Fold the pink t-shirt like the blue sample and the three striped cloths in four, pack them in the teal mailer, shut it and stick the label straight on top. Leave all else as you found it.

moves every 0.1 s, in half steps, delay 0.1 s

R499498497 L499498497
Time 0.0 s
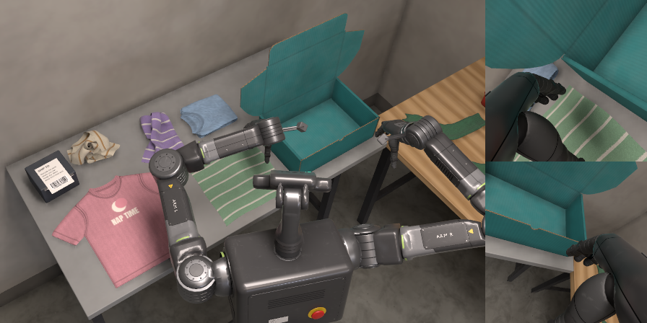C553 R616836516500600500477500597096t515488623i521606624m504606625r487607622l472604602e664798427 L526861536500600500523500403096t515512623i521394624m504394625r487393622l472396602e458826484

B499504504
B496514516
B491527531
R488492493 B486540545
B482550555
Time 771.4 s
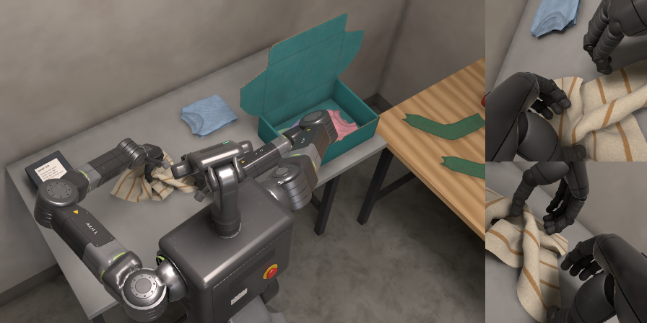C553 R468884521473593526434462565050t515515624i521579625m504579625r488579622l473581609e566832529 L439880521499600497471497404051t515486624i521420625m504420625r488420622l473419609e393801437

L496472479515496495500
L495472474517494496500
L497474471519492495500
L498476469519492495500
L498480467519492495500e470526453
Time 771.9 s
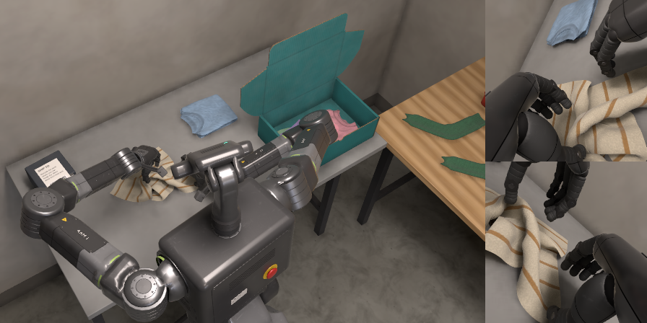C553 R468884521473593526434462565050t515514624i521579625m504579625r488579622l473581609e566832529 L438874516503599512476512404051t515486625i521421625m504420625r488420622l473419609e386802428

L501482466519490495500e473534455
L503486467517490496500
L501488470514492497500
L500492478512494498500
L499494487507496499500
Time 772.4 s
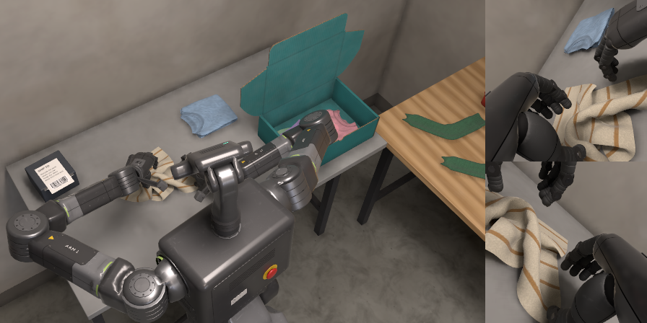C553 R468884521473593526434462565050t515514624i521579625m504579625r488579622l473581609e566832529 L438871510504597525483525405051t515486625i521421625m504420625r488420622l473419609e380810418

L500496494504498500500
hold
L501500498
hold
hold
hold
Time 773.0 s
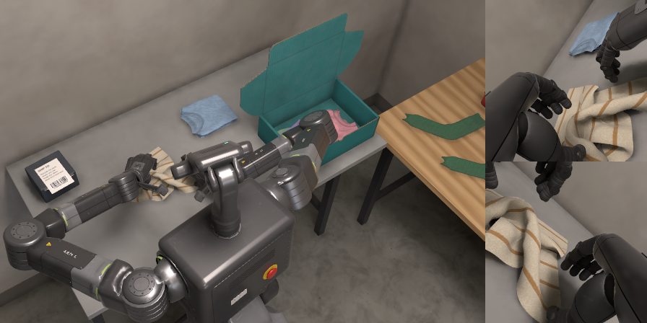C553 R468884521473593526434462565050t515514624i521579625m504579625r488579622l473581609e566832529 L438870509504596527484528405051t515486625i521421625m504420625r488420622l473419609e380812416

Rt500494500
hold
L501500498
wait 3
L501502498503500499500
L504506495507498499500
L509512493512496498500
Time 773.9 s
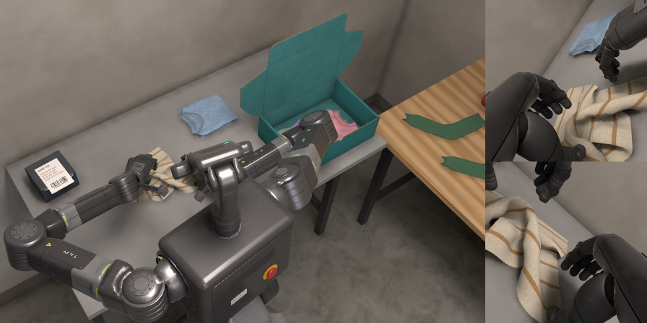C553 R468884521473593526434462565050t515514624i521579625m504579625r488579622l473581609e566832529 L439871509505596529484529406051t515486625i521421625m504420625r488420622l473419609e380814416

Rt500495501 L514518493516496498500
L518526492520496498500
L519530490523494496500
L516532493520494498500
Rt500494500 L512532496516496498500
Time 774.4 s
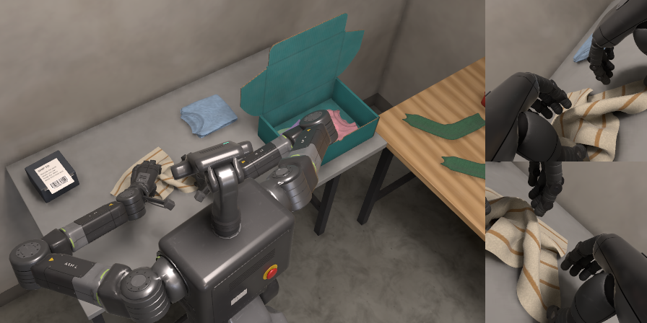C553 R468884521473593526434462565049t515515625i521579625m504579625r488579622l473581609e566832529 L443878508505589545490545411051t515486625i521421625m504420625r488420622l473419609e381832410

L506530500
L504526500504500500500
L502520501e507516499
L502518501503500499500e505512498
L500510500
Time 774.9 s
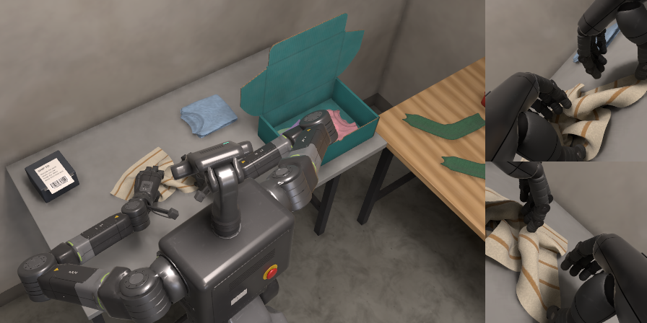C553 R468884521473593526434462565050t515515624i521579625m504579625r488579622l473581609e566832529 L444884508505588548490548413051t515486625i521421625m504420625r488420622l473419609e384839408

Rt500494500 L500506500
L500506496
L499504493
L498504484500498500500
L497502475t500504500
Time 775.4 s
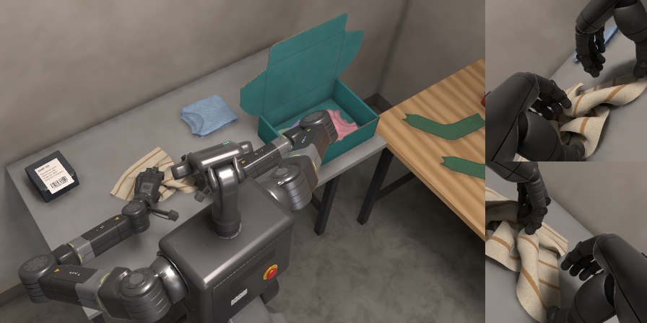C553 R468884521473593526434462565050t515514624i521579625m504579625r488579622l473581609e566832529 L444884507505587548490549413047t515483624i521421625m504420625r488420622l473419609e384840407

L497502466500496500500
L492502462t500505500
L487502462500496500500t500506500
L479502466500496500500
L476502469498496499500t500506501
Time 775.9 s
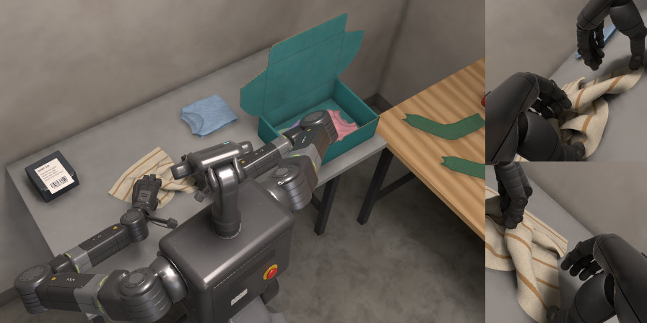C553 R468884521473593526434462565050t515514624i521579625m504579625r488579622l473581609e566832529 L442884499504587549493549413048t516483624i521421625m504420625r488420622l473419609e382841399

L472502473498496499500t499507501
L469504475497496501500e489486469
L468504474497496501500t499507500e489486469
L470504477t498508500e491488470
L475504481498498499500e493492475
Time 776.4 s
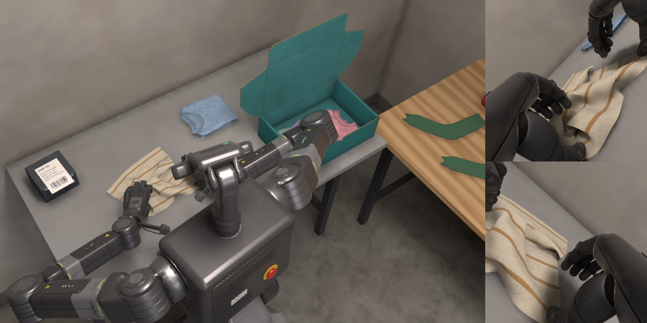C553 R468884521473593526434462565050t515514624i521579625m504579625r488579622l473581609e566832529 L435884494503588548495548412049t516484624i521421625m504420625r488420622l473419609e380838392

L482504486
L487504490t498508500
hold
L494504498499498502500t497508500
hold
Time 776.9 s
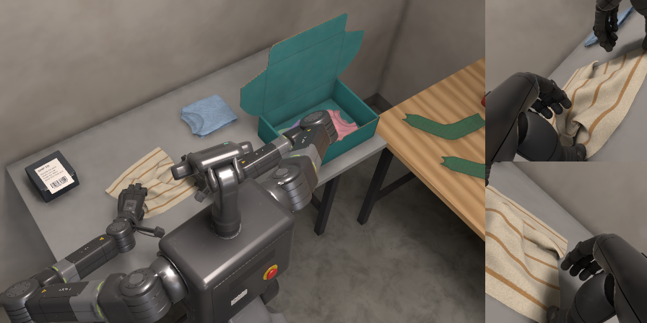C553 R468884521473593526434462565050t515514624i521579625m504579625r488579622l473581609e566832529 L432884492502588547496547412050t516486624i521421625m504420625r488420622l473419609e379837389

hold
hold
Rt500495500 L498506495
L499506491498500499500
L504506484t497507500
L506506479497498501500
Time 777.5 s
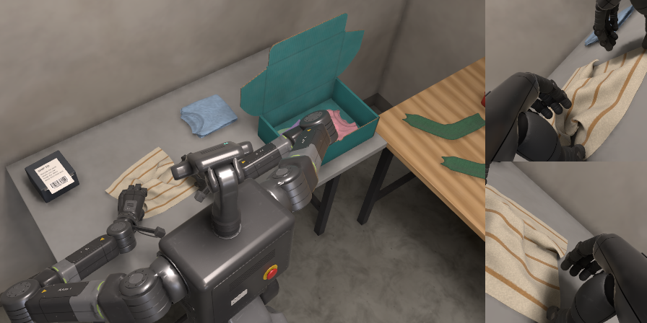C553 R468884521473593526434462565050t515514624i521579625m504579625r488579622l473581609e566832529 L433884490502588547496547412050t513485624i521421625m504420625r488420622l473419609e379837389

L511506472496496500500
L512506470t501507501
L511506472496496498500
L511506474t502508501
L508506480t503508500
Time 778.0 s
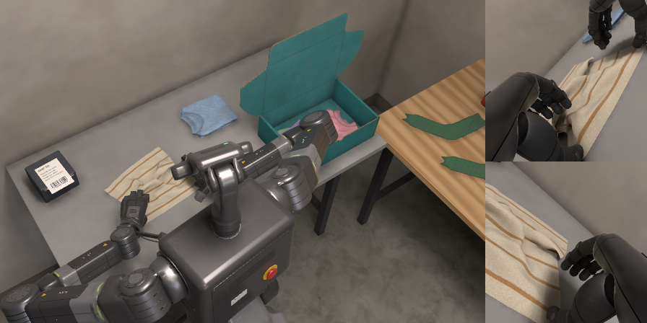C553 R468884521473593526434462565050t515514624i521579625m504579625r488579622l473581609e566832529 L436884484501589545499545411049t513484625i521421625m504420625r488420622l473419609e379839386

L506504485497498501500t503509500
Rt500496500 L501498492t503509500
L500490496496500500500
L496472498e490472509
Rt499496501 L494458500496500500500t500503500
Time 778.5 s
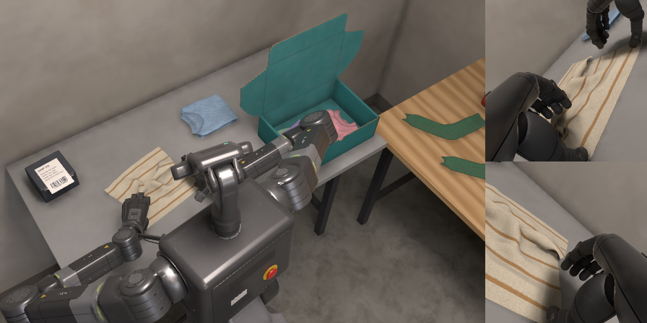C553 R468884521473593526434462565050t515514624i521579625m504579625r488579622l473581609e566832529 L436882483500590543499543410057t516492625i521421625m504420625r488420622l473419609e378837386

L488450502494500500500t499495500
L482454508494500500500t499493500
L462460524494500500500
Rt499496500 L446468536494500500500
L434474551494500500500e489446517
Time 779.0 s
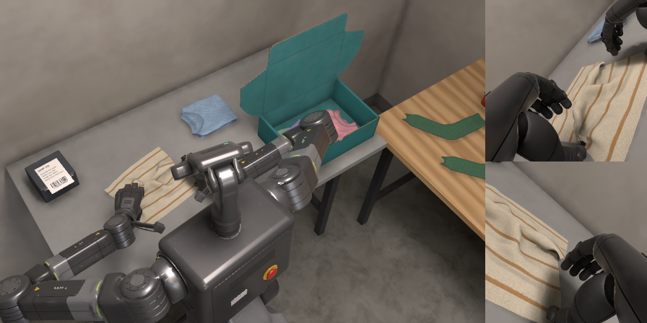C553 R468884521473593526434462565050t515514625i521579625m504579625r488579622l473581609e566832529 L428872488500593538499538407051t515486625i521421625m504420625r488420622l473419609e375826388

L431480558e491450522
L436490562496500500500
L445500560
L452510558498500499500
L457520554498500499500
